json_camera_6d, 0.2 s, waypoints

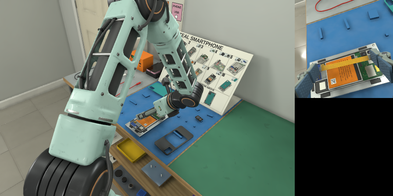R 9 58 900, -48 25 84, 76 -37 54, 109. Base. Camera 647, 0 -80 -60
{"arm": {"position": [0.009, 0.058, 0.900], "rotation": [-0.451, -0.893, 0.014, 0.755, -0.373, 0.539], "gripper": 0.109}, "base": [0.000, 0.000, 0.000]}

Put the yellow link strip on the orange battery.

{"arm": {"position": [-0.002, 0.076, 0.900], "rotation": [-0.470, -0.882, -0.029, 0.714, -0.400, 0.575], "gripper": 0.105}, "base": [0.000, 0.000, 0.000]}
